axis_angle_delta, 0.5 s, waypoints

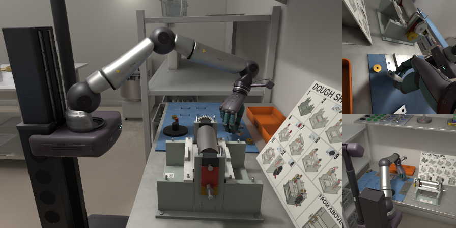R 604 71 46, 2 1 -100, -64 -77 -2, 15, tips 15 31 124, 23 62 125, 6 61 125, -9 41 58, -21 40 52. Base. Camera 450 -843 439, -9 94 -34, 100 8 -2

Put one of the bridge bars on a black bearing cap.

position: -2.8 -9.7 8.7; rotation: 0.48 -0.30 0.83 11.2; gripper: 0.0; thumb: 0.1 1.4 -0.4; index: -0.1 -0.6 -0.2; middle: 0.1 -0.6 -0.2; ring: -0.1 0.1 -0.1; little: 0.0 0.2 -0.2
base: 0.0 0.0 0.0
